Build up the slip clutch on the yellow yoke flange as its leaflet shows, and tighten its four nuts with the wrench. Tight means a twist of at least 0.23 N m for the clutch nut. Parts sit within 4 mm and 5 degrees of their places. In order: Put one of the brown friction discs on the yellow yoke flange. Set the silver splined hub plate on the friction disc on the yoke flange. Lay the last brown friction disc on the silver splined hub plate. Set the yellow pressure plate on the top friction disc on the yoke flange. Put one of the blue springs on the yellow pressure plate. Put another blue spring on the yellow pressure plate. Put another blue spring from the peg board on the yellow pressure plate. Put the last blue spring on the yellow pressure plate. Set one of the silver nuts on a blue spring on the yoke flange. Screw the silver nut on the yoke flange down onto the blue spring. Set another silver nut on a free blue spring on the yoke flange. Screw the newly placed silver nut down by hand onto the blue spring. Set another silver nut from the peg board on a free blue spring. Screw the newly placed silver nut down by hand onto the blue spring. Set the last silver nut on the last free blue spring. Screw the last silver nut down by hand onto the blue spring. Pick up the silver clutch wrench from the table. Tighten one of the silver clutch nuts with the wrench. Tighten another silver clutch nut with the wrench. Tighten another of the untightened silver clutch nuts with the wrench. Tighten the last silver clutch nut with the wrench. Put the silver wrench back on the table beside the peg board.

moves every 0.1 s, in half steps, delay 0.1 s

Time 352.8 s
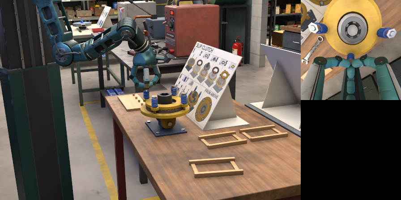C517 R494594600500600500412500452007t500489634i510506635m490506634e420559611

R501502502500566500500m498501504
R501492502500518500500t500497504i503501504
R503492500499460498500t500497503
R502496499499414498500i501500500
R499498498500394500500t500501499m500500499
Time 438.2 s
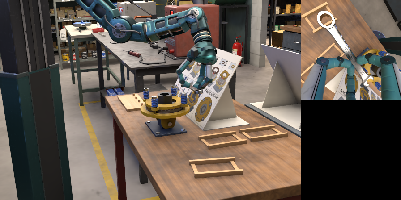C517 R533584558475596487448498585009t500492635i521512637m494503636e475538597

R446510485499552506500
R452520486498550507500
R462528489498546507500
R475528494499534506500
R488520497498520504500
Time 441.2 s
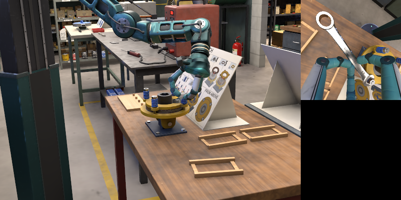C517 R526592557464593494476498597009t500492635i521512637m494503636e479533595

hold
R502498499499498498500
hold
hold
hold
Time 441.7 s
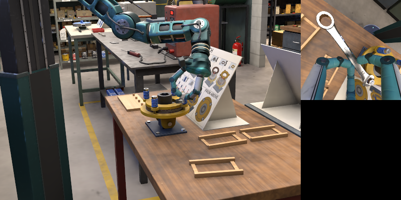C517 R527592557465593492472498596009t500492635i521512637m494503636e479534596

R500498500502498499500
R501498502502496499500
R501500504
R500500510
R500500513
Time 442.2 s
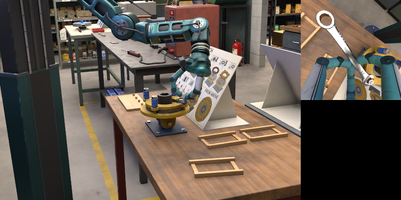C517 R527592557466594492470497595009t500492635i521512637m494503636e478534596

R497502512500502500500
R487500510500516500500
R478498504500530500500
R476498501500534500500
R474500502500536500500
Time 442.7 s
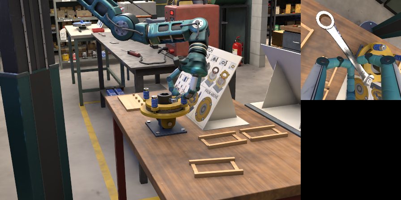C517 R524593560466594497484497599009t500492635i521512637m494503636e477535596

R474500505500536500500
R475498506500534500500
R474498509500534500500
R476498511500536503500
R477500512500534503500
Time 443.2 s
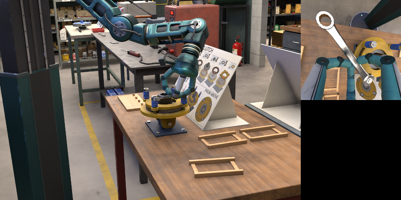C517 R517593562467594508517498598009t500492635i521512637m494503636e476535594

R481498512500530500500
R486500508500520500500
R494500505501508502500
hold
R500498500
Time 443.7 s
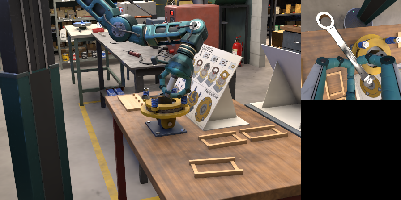C517 R514593564468594514536498593009t500492635i521512637m494503636e476536593

hold
hold
R503498498500496500500
R505498496500492500500
R502498496499492498500
hold
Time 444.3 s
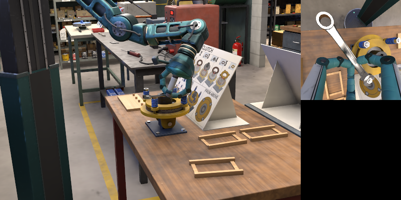C517 R515593564467594513533498594009t500492635i521512637m494503636e476535593

R497498492
R494498489
R496498491
R498498494
hold
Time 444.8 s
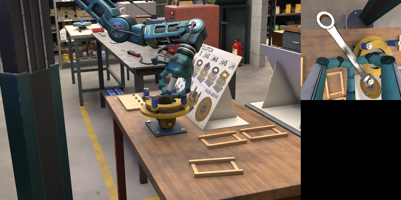C517 R514592562468594512531498595009t500492635i521512637m494503636e475536593

hold
hold
R494498492
R488498481
R486500475
R490500477500498500500
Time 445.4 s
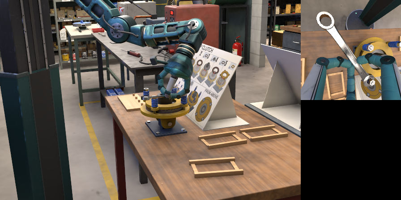C517 R513592560468594512531498595009t500492635i521512637m494503636e474537592

R507500482498486501500
R525498486498472501500
R534498489498466501500
R534498489500466500500
R533500491500466500500
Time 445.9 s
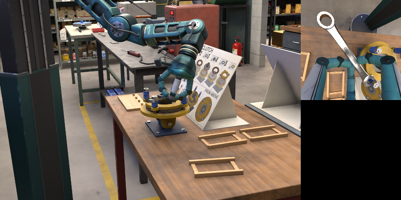C517 R516592555466594506515499599009t500492635i521512637m494503636e476535591

R534500492499464498500
R535498494499466498500
R535498497500466500500
R532498503500466500500
R532498506500468497500
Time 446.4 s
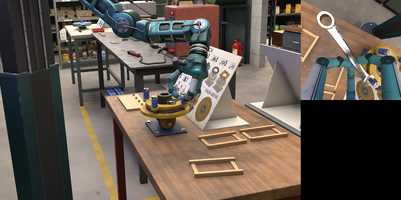C517 R525592552465593495482499598009t500492635i521512637m494503636e479532592

R518500504500480497500
R506500501
hold
R500498500500500500500
hold
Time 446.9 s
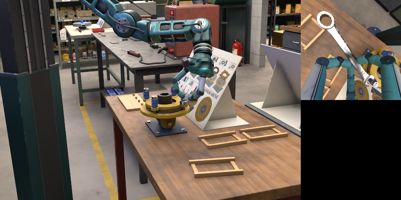C517 R529592553467594490467499594009t500492635i521512637m494503636e479532594

hold
hold
R501500504500496500500
R502500509500492500500
R501500512500492500500
R501498512500494500500
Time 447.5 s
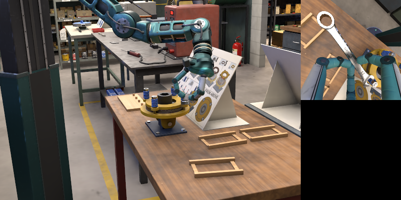C517 R530592554467594489464499593009t500492635i521512637m494503636e479533595

R504498509500494500500
R509500506500492500500
R510500503500490500500
R510498503500490500500
R511498504500490500500
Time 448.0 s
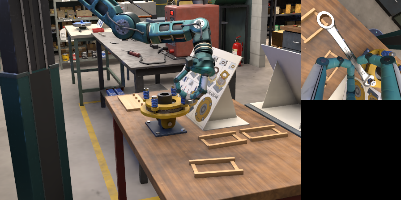C517 R531592556468594486457499590009t500492635i521512637m494503636e478534596

R512498506500488500500
R512500506500486500500
R511500504502486499500
R509500506502488499500
R509498506500488500500
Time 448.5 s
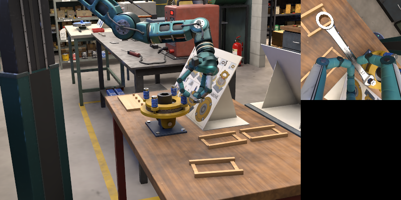C517 R534592557470594483447499585009t500492635i521512637m494503636e478534597

R510498507500486500500
R509500508500486500500
R509500508500484500500
R506498505500488500500
R502498503
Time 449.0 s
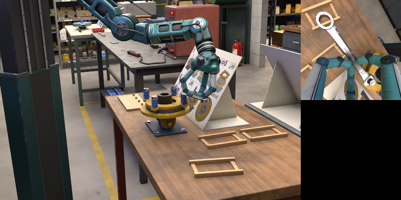C517 R537592558473594479436498577009t500492635i521512637m494503636e477536599

R501498502500498500500
hold
hold
hold
R500500503
R500500503500498500500
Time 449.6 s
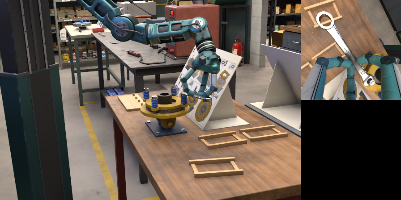C517 R538592559473594478434498575009t500492635i521512637m494503636e477536599

R498500507
R494500509
R493502510
R492500509500502500500
R485500504500514500500
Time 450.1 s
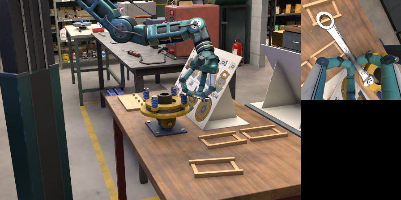C517 R537593561473594478433498574009t500492635i521512637m494503636e476538600

R479500496500528500500
R476500491500534500500
R474500492500536500500
R474498495500534500500
R472498496500534500500
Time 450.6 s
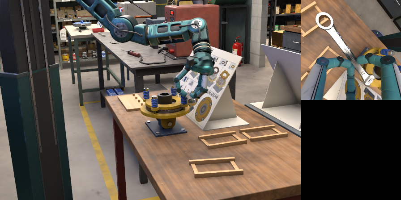C517 R531593560469594486455499589009t500492635i521512637m494503636e476537599

R473500498500534500500
R472500499500534500500
R471500502501534502500
R472500503500534503500
R471498504498534501500
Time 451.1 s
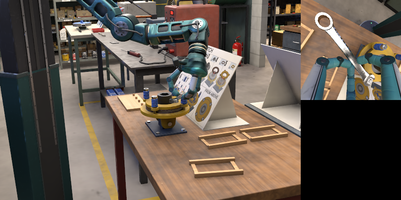C517 R524593560466594497486498599009t500492635i521512637m494503636e477535596

R470498507500534500500
R470500510500534500500
R470500510501534502500
R470500513501534502500
R472500513501530502500
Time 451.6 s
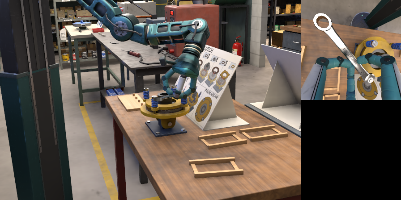C517 R518593562467594507517499598009t500492635i521512637m494503636e477535594

R480500510501518502500
R486500508500508500500
hold
hold
R492500506501500502500
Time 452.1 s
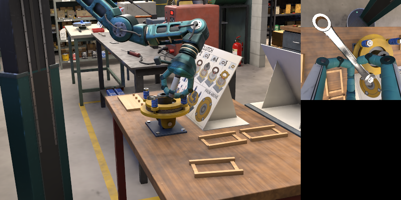C517 R516593563468594511529499596009t500492635i521512637m494503636e476536594

hold
hold
R498500501500488500500
R504500499500480500500
R503500498500484500500
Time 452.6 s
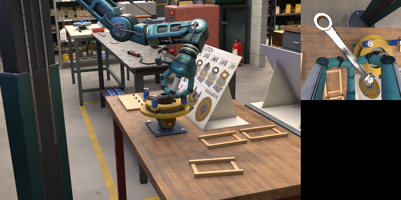C517 R517593563467594509524499597009t500492635i521512637m494503636e476535594

R502498496
R498498491
R496496485
hold
R499498496
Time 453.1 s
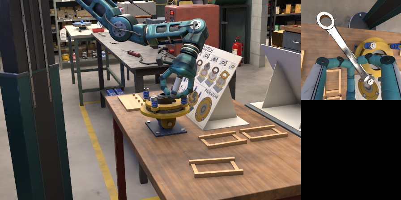C517 R516593561466594508520499598009t500492635i521512637m494503636e476535594

hold
R500498500
hold
hold
R498500494
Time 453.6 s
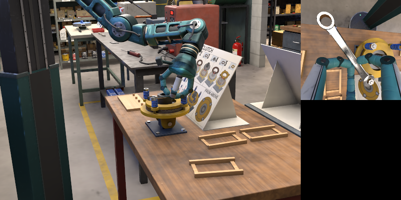C517 R516592560467594508519499598009t500492635i521512637m494503636e476536593

R495498486
R493496470499502496500
R496492458498504491500
R513486460496512478500
R531482472491522464500
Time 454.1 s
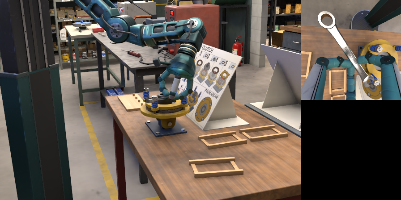C517 R516591554472596508522498598009t500492635i521512637m494503636e474536591

R541484485491526457500
R545486494493526458500
R547486500496526458500
R548484504498528457500
R546482505501528457500
